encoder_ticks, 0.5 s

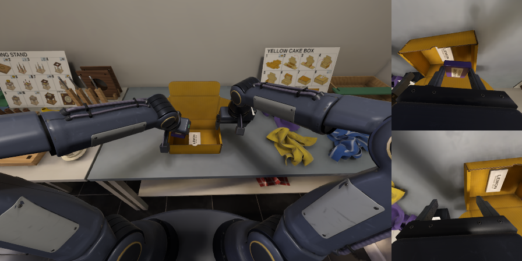R joints -23 15 -3 104 -27 56 31, 458 -143 126, 26 0 -97, -1 100 0, 95. L joints -25 11 9 115 -39 44 41, 428 66 139, 46 -11 -88, 23 97 0, 57. Torso joints 383. Base. Head 0 50. Camera 49 0 592, 64 0 -77, 0 -100 0
1785,2221,2010,3227,1736,2689,2404,95,1766,2168,2154,3354,1600,2554,2520,57,383,0,0,2048,2049,2618

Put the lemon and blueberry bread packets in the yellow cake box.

1946,2149,1948,3205,1795,2668,2134,95,1721,2363,2096,3319,1450,2400,2638,55,383,0,0,2048,2048,2618
